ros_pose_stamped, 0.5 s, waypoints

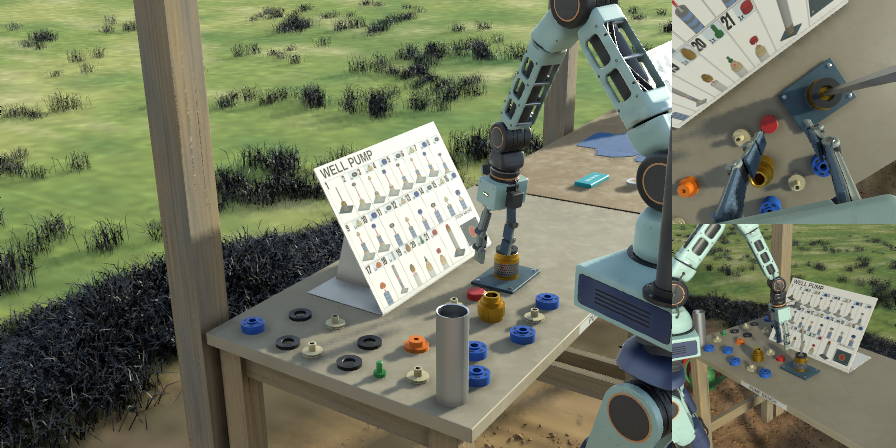R 494 11 913, 16 1 -99, 2 -100 -1, 66. Base. Camera -872 1195 1656, 81 -46 -35, -51 -86 -4
pose: {position: {x: 0.4937, y: 0.0110, z: 0.9128}, orientation: {x: -0.997, y: -0.012, z: -0.078, w: 0.004}}
gripper: {position: 0.0664}
base: {forward: 0.0000, left: 0.0000, turn_left: 0.000}

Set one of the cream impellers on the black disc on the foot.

pose: {position: {x: 0.4874, y: 0.1276, z: 0.8680}, orientation: {x: -0.981, y: 0.167, z: 0.096, w: 0.017}}
base: {forward: 0.0000, left: -0.0001, turn_left: 0.000}
